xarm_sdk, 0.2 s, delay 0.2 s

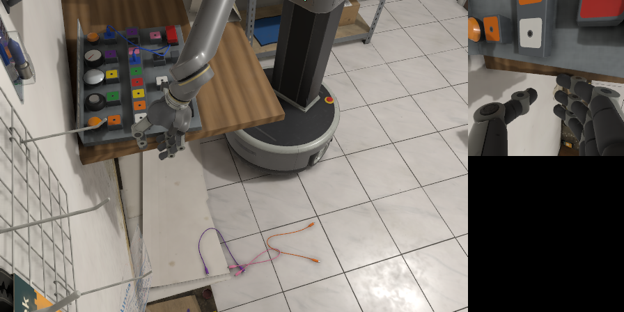R 881 112 894, 35 -26 -90, -72 53 -44, 29, tips 0 -27 176, 30 25 178, 0 25 178, -30 26 178. Base. Camera 1261 702 1806, -45 -36 -82, -66 75 3
arm.set_servo_cartesian([880.6, 112.2, 893.7, -154.1, 0.1, -126.3])
arm.set_gripper_position(163)
arm.move_thumb(0.0, -27.2, 175.6)
arm.move_index(30.3, 25.4, 177.9)
arm.move_middle(0.0, 25.3, 177.7)
arm.move_ring(-30.3, 25.6, 177.8)
base.move(0.0, 0.0, 0.0)

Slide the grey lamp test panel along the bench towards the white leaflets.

arm.set_servo_cartesian([864.8, 90.5, 892.2, -154.1, 0.2, -126.3])
arm.set_gripper_position(166)
arm.move_thumb(0.0, -27.7, 175.7)
arm.move_index(30.3, 25.3, 177.9)
arm.move_middle(0.0, 25.7, 177.7)
base.move(0.3, 0.0, 0.1)
